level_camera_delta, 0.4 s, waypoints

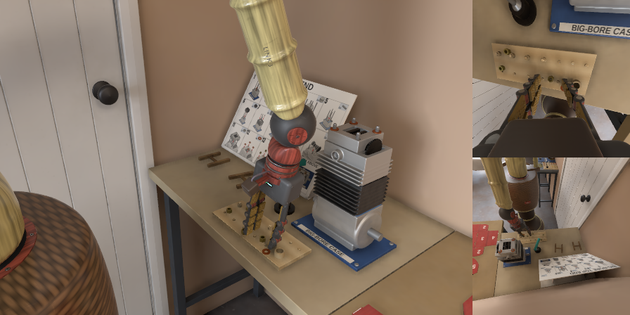R 60 522 697, -15 98 16, 69 22 -69, 48. Base. Camera 562, 0 44 90, 100 0 0

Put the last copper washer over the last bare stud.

R501484490493454490478
